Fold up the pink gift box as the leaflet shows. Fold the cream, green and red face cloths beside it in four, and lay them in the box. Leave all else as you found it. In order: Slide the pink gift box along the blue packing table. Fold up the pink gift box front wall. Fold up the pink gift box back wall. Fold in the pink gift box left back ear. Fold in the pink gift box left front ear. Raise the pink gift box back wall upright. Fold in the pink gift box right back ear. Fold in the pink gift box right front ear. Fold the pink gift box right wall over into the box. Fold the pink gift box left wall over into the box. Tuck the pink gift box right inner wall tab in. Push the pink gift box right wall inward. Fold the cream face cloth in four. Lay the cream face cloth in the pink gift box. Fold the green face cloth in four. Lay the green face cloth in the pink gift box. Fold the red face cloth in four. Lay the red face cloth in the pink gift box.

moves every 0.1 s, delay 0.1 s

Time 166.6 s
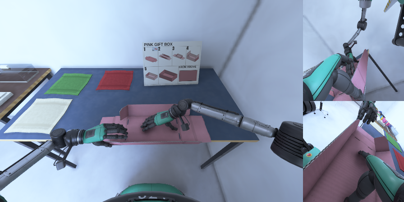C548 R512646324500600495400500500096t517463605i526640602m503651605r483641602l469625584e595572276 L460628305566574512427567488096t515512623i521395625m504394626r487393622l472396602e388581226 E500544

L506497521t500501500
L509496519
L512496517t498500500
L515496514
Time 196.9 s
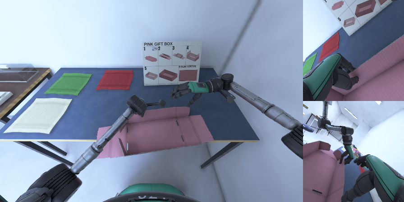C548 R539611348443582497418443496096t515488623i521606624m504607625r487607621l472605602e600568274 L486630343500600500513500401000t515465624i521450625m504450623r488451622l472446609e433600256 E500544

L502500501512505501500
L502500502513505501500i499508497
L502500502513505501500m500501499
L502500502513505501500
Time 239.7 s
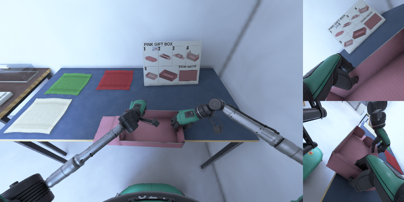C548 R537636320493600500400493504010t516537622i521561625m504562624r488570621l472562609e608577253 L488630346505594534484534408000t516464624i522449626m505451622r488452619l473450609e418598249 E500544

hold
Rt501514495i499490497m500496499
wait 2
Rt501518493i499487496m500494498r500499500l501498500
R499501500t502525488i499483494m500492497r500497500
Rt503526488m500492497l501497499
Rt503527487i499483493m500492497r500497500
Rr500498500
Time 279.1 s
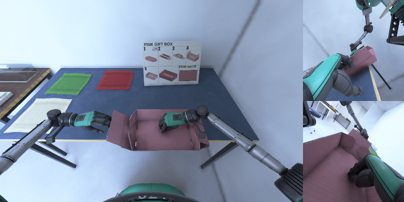C548 R516640321462593501407462500000t514547621i523551626m503549624r487551622l473553609e596589254 L445626317567575501425567500066t515494625i521413625m504413625r487413622l473410609e392582242 E500544

Rt501501500i499496499m500499501 L526483501
Rt502511496i498490496m500497499 L527485501
Rt503520490i497485493m501494497 L527488501500500500500
L526490501500500501500m500499500
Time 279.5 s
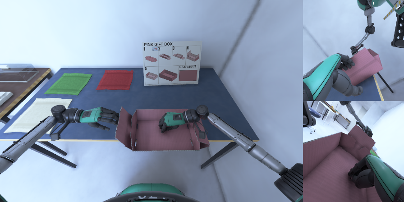C548 R516640321462593501407462500000t514547621i523551626m503549624r487551622l473553609e596588254 L454619317567575501425567500066t515494625i521413625m504413625r487413622l473410609e392582241 E500544

Rt504518491i495488494 L524493501500500502500
Rt503514494i494492496 L522496500500500502500
L518498500500500502500
Ri497489495 L514498500m500499500
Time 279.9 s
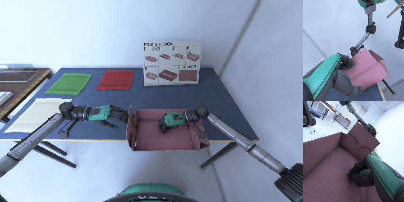C548 R516640321462593501407462500000t513554619i521548624m503550624r487551622l473553609e596588254 L466616317564576500424564500066t515494625i521413625m504413625r487413622l473410609e393584242 E500544

Ri499487494 L512498500500500501500e499498502
Rt504505497i501491497m501495499 L513498499500500501500
Rt502496500i501496499m501497500 L514500499500500502500
Rt500489503i499502501m500500501 L517503498500500502500
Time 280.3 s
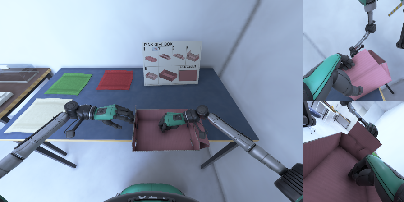C548 R516640321462593501407462500000t514554619i523548625m503549624r487551622l473553609e596588254 L471616317563578500422563500065t515494625i520414625m504413625r487413622l473410609e393584243 E500544

Rt499490502 L518506498500500502500i501498501
Ri500501500 L517508497500500503500
Rt499491502i501501500 L515509497500500504500
Rt498492502 L514510496500500504500i501499500
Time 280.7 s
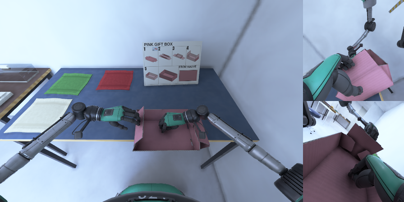C548 R516640321462592501408462500000t514551618i523548625m503549624r487551622l473553609e596589254 L478618316560580500420560500066t515494625i521413626m504412625r487413622l473410609e395585244 E500544

Rt498492502i501503501 L513512496500500505500
Ri502504501 L511514496500500505500
Rt497492502m500502502 L508516496500500505500
L506515496500500505500m501501501
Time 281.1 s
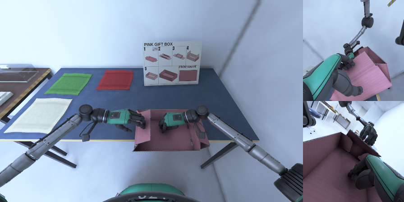C548 R515640321462592501408462500000t514550617i524547625m503548624r487551622l473553609e596589254 L482623314555583501417555500067t515494625i521412626m504411625r487413622l473410609e397587245 E500544

Rt496492502i502505502 L504511497500500504500i500501500
L502508498
Rt496492501i503506502 L501508498499501503500m501504502
hold
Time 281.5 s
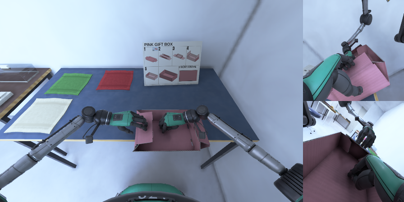C548 R516640322462593501407462500000t514550617i524547625m503548624r487551622l473553609e597589254 L483624314554584502416554499068t515494625i521411626m503410624r487413622l473410609e397587245 E500544

R501503500t496493501 Li499502500m501505502
R501491500t496488503i502507502m499509503r500507501l499506501 L502506498i499502499
R502477500499501499500t495477504i501518503m498520504r500514501l498515501 L502504498i499503499m501506502
R503472505499507499500t497472503i500523503m499524502r500525500l499524500
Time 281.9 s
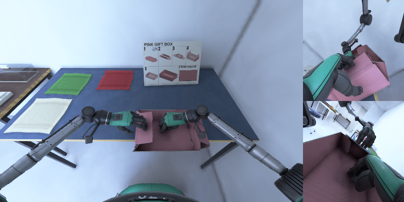C548 R516639321462593500407462500000t514544617i527553627m503550625r487552622l472554610e597588254 L483624314554584502416554500067t515494625i521412625m503411625r487413622l473410609e397586245 E500544

R505477508500513498500t500478502i499521502m501522500r500519499l501520499 L500504499i500499501m501507501
R506481509500516498500t502487502i499513499m502512498
R507482509499516498500i498506499r500505500l501505499 Li501499500m501506500
R507482510499516498500t502498501i497504498r500503500 Lm501507500
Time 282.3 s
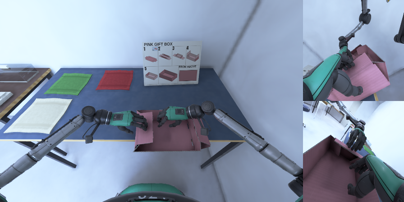C548 R518628324466594506408465518047t512515622i526576630m504578626r487576621l472579609e604583251 L483624314553585501415553500067t515494625i520413626m504411626r487413622l473410609e397586245 E500544

R506481510500516498500t501500501i497504498m500501500
R506481510500516498500t501500501i498504498 Lm501507500
R506483509499516498500i499502498e510489499
R504489509498515498500t501501501i499499498 Lm501508500
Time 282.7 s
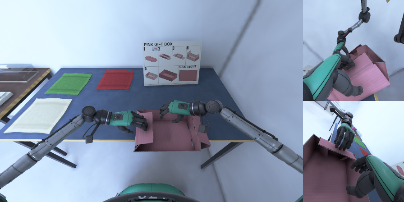C548 R521620329471595513414469539050t513514623i523580628m504579626r487579622l472581609e608579249 L484624314553585501415553500067t515494625i521413625m504411626r487413622l473410609e397586245 E500544

R503496509497514498500 Lm501508499
R502499509497514497500t502501501i499499499
R502499509497514497500
R502499509496514497500 Lm501509500
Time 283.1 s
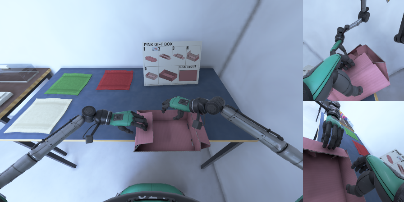C548 R522618333478596515423474558048t515515624i522578626m504579626r487579622l472581609e607580250 L484624314553585501415553500067t515494625i521413625m504411625r487413622l473410609e397586245 E500544

R503500508496514497500
R503500509497514497500
R502500509497514497500
R502499509497514497500
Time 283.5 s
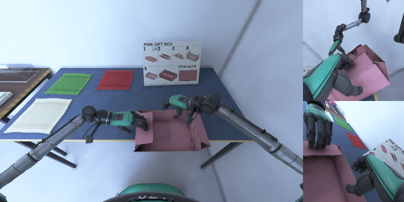C548 R524618336485598513436480574048t515515624i521578625m504579626r487579622l472581609e604583251 L484624314553585501415553500067t515494625i521413625m504411625r487413622l473410609e397586245 E500544

R502499509497514497500 Lm501510500
R502499509496514497500
R502499508496514497500
R502500509497514497500
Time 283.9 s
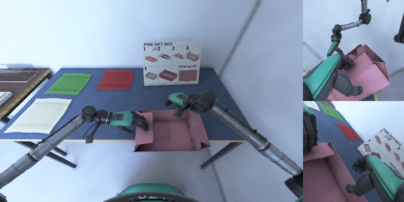C548 R525618340491599510452487587048t515515624i521578625m504579626r487579622l472581609e598587254 L484624314553585501415553500067t515494625i521413625m504411625r487413622l473410609e397586245 E500544

R502500509497514497500 Lm501510500
R503499509497514497500 Lm501511500
R502501508496513497500
R501508505497510498500
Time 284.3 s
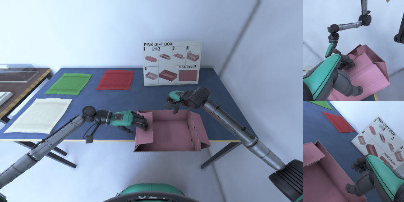C548 R526618344497600507471493595048t515515624i521578625m504579626r487579622l472581609e592589258 L484624314553585501415553500066t515494625i521413625m504412625r487413622l473410609e397586245 E500544

R500516503498508499500
R500521500498506499500
R500521500497506499500 Lm501511499
R500520500498506499500
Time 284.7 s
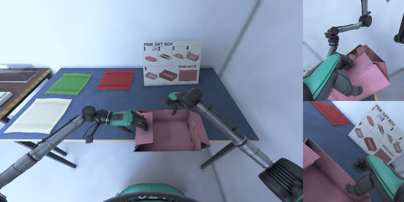C548 R527625344499600503482497598048t515515624i521579625m504579626r487579622l472581609e588592257 L484624314553585501415553500066t515494625i521413625m504412626r487413622l473410609e397586245 E500544

R499518501498506500500
R499512500
hold
Lm501511499
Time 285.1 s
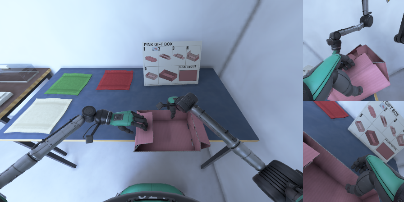C548 R526631344500600500488500599048t515515624i521579625m504579626r487579622l472581609e586593257 L484624314553585501415553500066t515494625i521413625m504412625r487413622l473410609e397586245 E500544

hold
Rt500503500i500497500m500497500r500497500l500496500
Rt500505500i500495500m500494500r500495500l500494500
Ri500495500r500495500l500494500
Rt500504500i500495500m500494500r500495500l500494500
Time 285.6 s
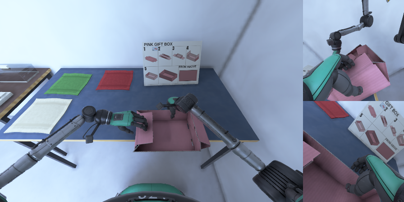C548 R526631344500600500488500599041t515519624i521575626m504574626r487575622l472576609e586593257 L484624314553585501415553500066t515494625i521413625m504413625r487413622l473410609e397586245 E500544

Rt500504500i500495500m500494500r500495500l500494500
Rt500504500i500495500m500494500r500495500l500494500
Rt500504500i500495500m500494500r500495500l500495500
Rt500504500i500495500m500494500r500495500l500495500
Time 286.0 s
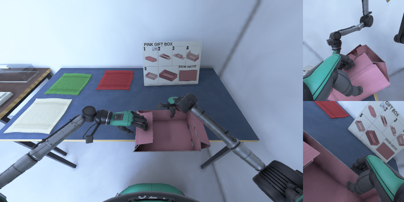C548 R526631344500600500488500599030t515523624i521569626m504567626r487569622l472569609e586593257 L484624314553585501415553500066t515494625i521413625m504413625r487413622l473410609e397586245 E500544

Rt500504500i500494500m500494500r500495500l500495500
Rt500504500i500494500m500494500r500495500l500495500
Rt499505500i500494500m500494500r500495500l500495500
Rt499505500i500494500m500494500r500495500l500495500
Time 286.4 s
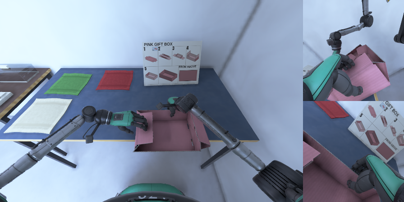C548 R526631344500600500488500599018t516528624i521562626m504560626r487563622l472562609e586593257 L484624314553585501415553500066t515494625i521413625m504413625r487413622l473410609e397586245 E500544

Rt500505500i500494500m500494500r500495500l500495500
Rt500505500i500494500m500494500r500495500l500495500
Rt500505500i500494500r500495500l500495500
Rt500503499i500498499m500499499r500492500l500494500
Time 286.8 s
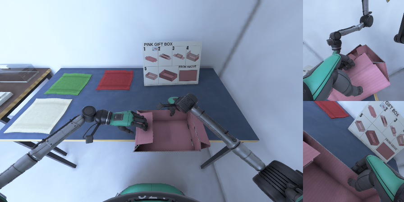C548 R526631344500600500488500599005t515533625i521554626m504552626r487556622l472556609e586593257 L484624314553585501415553500066t515494625i521413625m504413625r487413622l473410609e397586245 E500544

Rt501509497i499496498m500499498r500493500
Rt502515494i499494496m500497497 Lm501510500
Rt502519493i499493496
Rl501499500
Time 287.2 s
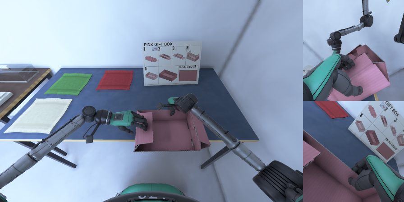C548 R526631344500600500488500599000t515536624i521551624m504550624r487549622l472551609e586593257 L484624314553585501415553500066t515494625i521413625m504413625r487413622l473410609e397586245 E500544

Ri500492497m501496499r501496498l501498499
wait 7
Lm501509500
hold
hold
R500500501 L494496500499500499500
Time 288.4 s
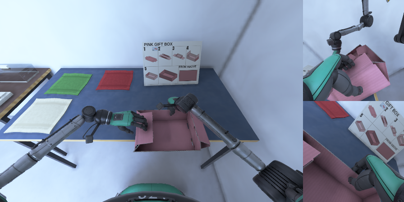C548 R526631344500600500488500599000t516536624i522550624m504549624r487549622l472551609e586593257 L484624314553585501415553500066t515494625i521413625m504413625r487413622l473410609e397586245 E500544

L488488501499500496500
R500501501 L484484503500500495500
R500501500 L481485504500501495500m500501499
R500501498503501499500 L477488505500501496500m499498500
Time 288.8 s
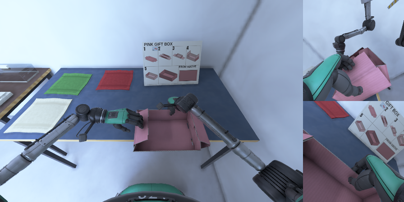C548 R527631345500600500488500599000t516536624i522551624m504550624r487549622l472551609e586593257 L479619314558582501418558500062t515494625i521413625m505421625r487413622l473410609e395585243 E500544

R500500496506501499500 L475491505500500496500m499494500e492493498
R500500495507500500500 L476496504500500495500m499493501e494494497
R500501495507500500500 L477500503500500495500m500494500
R500501495507501500500 L477503501499500497500m500497500
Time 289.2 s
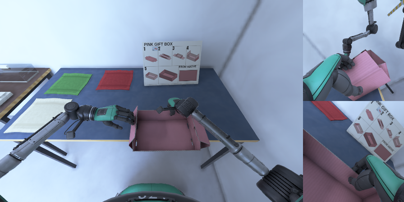C548 R527631343500600509488491599000t516537624i522551624m504550624r487549622l472551609e588594253 L468616316564577501423564500065t515494625i521413625m504414626r487413622l473410609e392583242 E500544

R500501495507501500500 L478504500499500498500
R500502495507500500500 L486503500
R500502495508500500500
R500502495508500500500 L500500500500500500500
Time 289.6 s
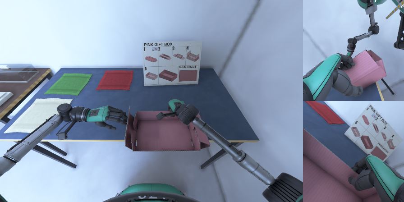C548 R527631342500598520488480597000t516537623i522551624m504550624r487549622l472551609e590595248 L462617316566576500424566500066t515494625i521413625m504413625r487413622l473410609e392583241 E500544

R500502495507501500500
Rt500516494i499493497m500496497l502498499
hold
R500503500500500500500
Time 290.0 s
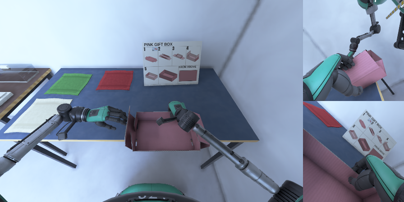C548 R527631341500597526489474596000t515537623i522551624m504550624r487549622l473552609e591595245 L462617316566575500425566500066t515494625i521413625m504413625r487413622l473410609e392583241 E500544

hold
hold
R500503498503501500500 L509500501500500499500
R500503496505501500500 L516499502500500498500
R500503497504500500500 L517499502
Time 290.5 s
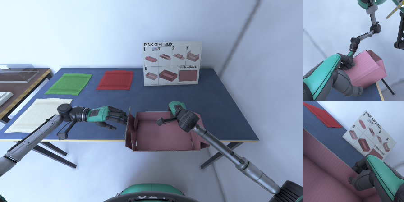C548 R527631341500596529489471595000t515537623i522551624m504550624r487549622l473552609e591596243 L464617316566575500425566500066t515494625i521413625m504413625r487413622l473410609e393584241 E500544

L514499501500500499500
L513499501i499499501
L512499500500500499500
L511500500500500498500
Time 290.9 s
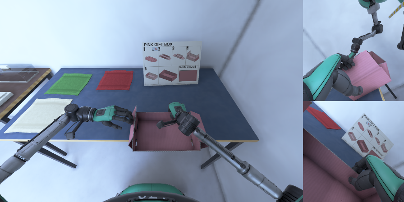C548 R527630341499595531488469594000t515537623i522551624m504550624r487549622l473552609e591596242 L470617317567574500426567500066t515494625i521413626m504413625r487413622l473410609e395586243 E500544

L510502499
L509503499
L509504499500500499500i501500499
L512506498
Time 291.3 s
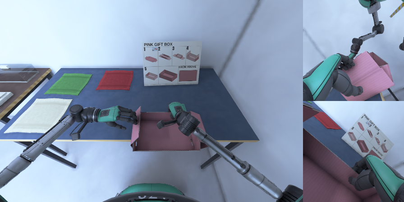C548 R527630341499595531488469594000t515537623i522551624m504550624r487549622l473552609e591596242 L475617316569573500427569500066t515494625i520412626m504413625r487413622l473410609e397588243 E500544

L515508497
L515508496500500503500
L513509497500500506500e498498503
L511509497501500510500m500499500
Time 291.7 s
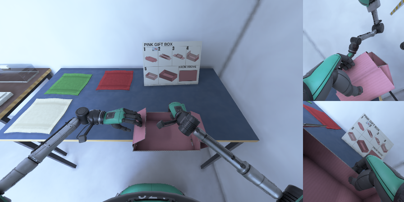C548 R527630341499595531488469594000t515537623i522551624m504550624r487549622l473552609e591596242 L480620315568573500427568500066t515494625i521413625m504413625r487413622l473410609e399589243 E500544

Rt501515495l501499499 L509510497500500513500
L507511496500500513500
L506512496500500510500
L504509497500500506500
